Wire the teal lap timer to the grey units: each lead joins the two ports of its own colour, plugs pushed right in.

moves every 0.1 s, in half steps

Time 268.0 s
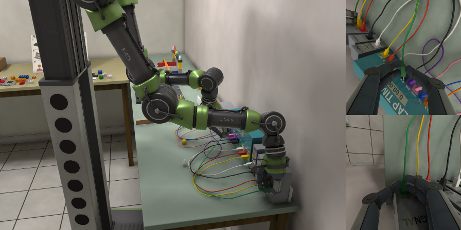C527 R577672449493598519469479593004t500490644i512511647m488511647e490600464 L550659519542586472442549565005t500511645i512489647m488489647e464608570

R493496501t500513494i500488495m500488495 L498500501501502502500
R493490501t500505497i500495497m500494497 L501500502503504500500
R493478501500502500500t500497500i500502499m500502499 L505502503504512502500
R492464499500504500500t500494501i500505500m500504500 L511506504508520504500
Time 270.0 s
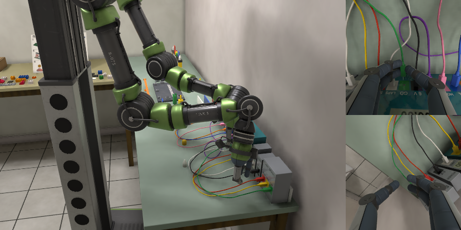C527 R555657446512597521548476584015t500483645i512516646m488516646e471606464 L558672520499600493498507600005t500511645i512489647m488489647e488597553

hold
hold
hold
L502498503500498500500
L508498504500496500500
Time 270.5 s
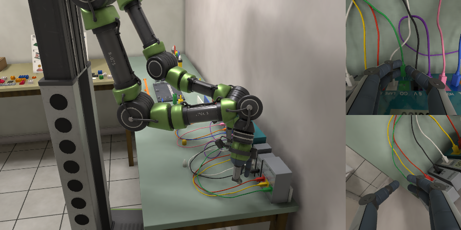C527 R554657446512597521549476584015t500483645i512516646m488516646e471606464 L558672520499600493499507600005t500511645i512489647m488489647e488597553

L514498504499494498500
L518498503
L518498503499496498500
L518498503
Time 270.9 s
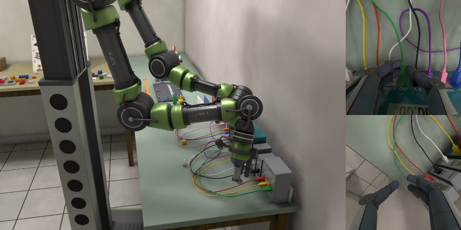C527 R554657446512597521549476584015t500483645i512516646m488516646e471606464 L561672520500600493496507600005t500511645i512489647m488489646e491596552

L512498503
L510500502
Lt500492497m500508497
L505500503500500500500t500491497i500508497
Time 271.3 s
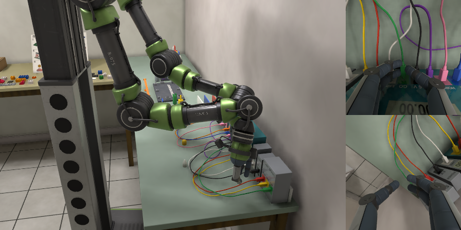C527 R554656446512597521549476584015t500483645i512516646m488516646e471606464 L562672520500600493496507600005t500511645i512489646m488489646e492595552

Lt500490496m500509497
Lt500489495i500509496m500510496
hold
hold
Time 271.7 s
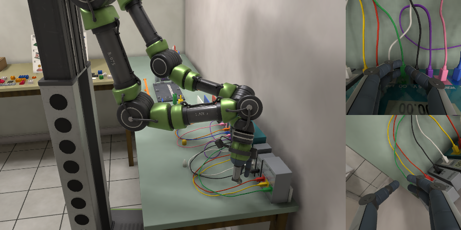C527 R554657446512597521549476584015t500483645i512516646m488516646e471606464 L563672521499600493496507600005t500511644i512489646m488489647e493594552

L507498502t500486494i500512495m500513495
L510498502t500485493m500514494
L518496503i500513495
L522496505
L527496504
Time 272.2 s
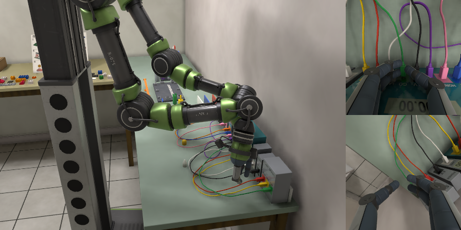C527 R554656446512597521549476584015t500483645i512516646m488516646e471606464 L564672521499600493496507600004t500511644i512489646m488489647e494593551

L531494506
L528496506
L527494504
L527494504
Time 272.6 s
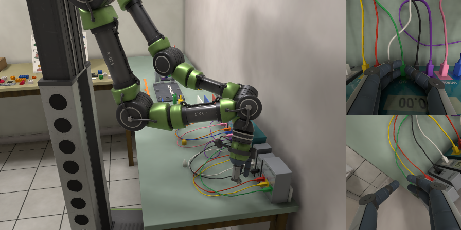C527 R554656445512597521549476584015t500483645i512516646m488516646e471606464 L565672521498600493497507600004t500510644i512489647m488489647e496592550

hold
L521494504
L515496503
L507496502
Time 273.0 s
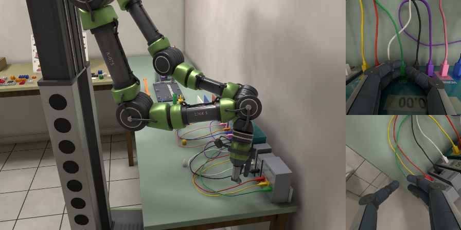C527 R554656445512597521549476584015t500483645i512516646m488516646e472606464 L565672521498600493497507600004t500510644i512489647m488489647e496592551

L500498500
L496498501
L493498501
L493498501
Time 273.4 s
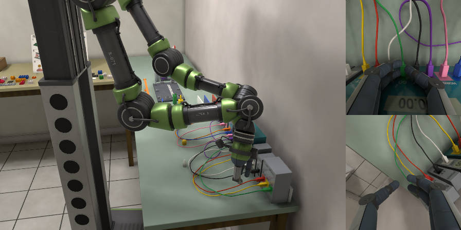C527 R555657446512597521549476584015t500483645i512516646m488516646e472606464 L565672521499600493496507600004t500510644i512489647m488489647e494593551

hold
Lt500487494i500511495m500512495
Lt500490496i500509496m500510496
Lt500488495i500510496m500511496
Lt500486494i500511495m500513495
L496496501t500488494i500510495m500511495
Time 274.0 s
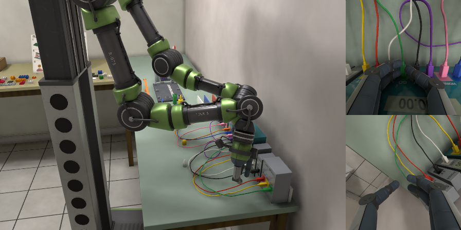C527 R554657446512597521549476584015t500483645i512516646m488516646e471606464 L565672521500600493496507600004t500511645i512490646m488489647e494594551

L496492501t500495498i500504498m500505498
L496482501t500503500i500497500m500498499
L494470502t500505501i500495501m500496500
L482464512499500498500t500505501i500494501m500496500
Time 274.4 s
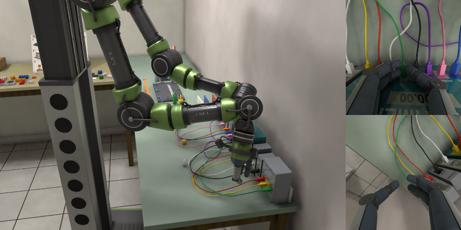C527 R554656446512597521549476584015t500483645i512516646m488516646e471606464 L564669521500600493496507600011t500514645i512487647m488487647e493594552

L457468532496498495500i500496500
L434476552494498492500
L423486570493498488500
L436492580494498489500
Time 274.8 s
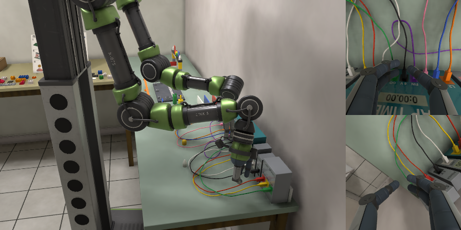C527 R554657445512597521549476584015t500483645i512516646m488516646e471606464 L556666527504599490495510599016t500517646i512484646m488484647e481602560

L466496586498496497500
L501496581502496506500
L529498574506498511500
L538498564507498512500
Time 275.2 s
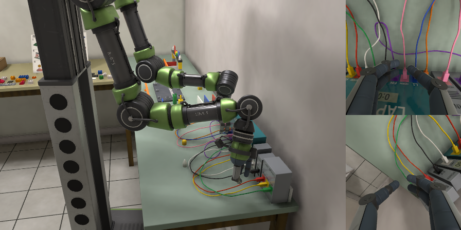C527 R554656446512597521549476584015t500483645i512516646m488516646e471606464 L554665542502600490494510599016t500517646i512484646m488484647e475605566

L537498552506500511500
L528496539
L517498527502500503500
L511498517
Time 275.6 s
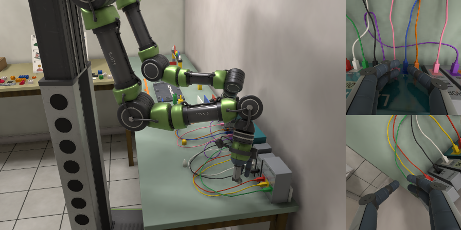C527 R554657446512597521549476584015t500483645i512516646m488516646e471606464 L559665548498600492493508599016t500517646i512484646m488484647e481603566

hold
L501500504
L500498503
hold
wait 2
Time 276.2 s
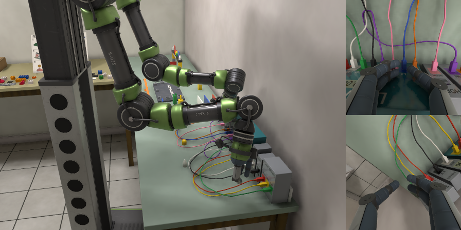C527 R554656446512597521549476584015t500483645i512516646m488516646e471606464 L560665549498600493493507599016t500517646i512484646m488484647e481603566

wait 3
L498504501
L498510501
L498520501
L498526501
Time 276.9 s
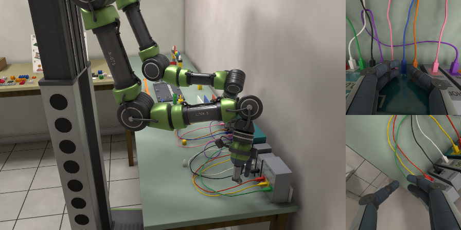C527 R554657446512597521549476584015t500483645i512516646m488516646e471606464 L560666549498600493493507599016t500517646i512484646m488484647e481603566

L498530501
L498528501
L498522501
L498516501t500501500
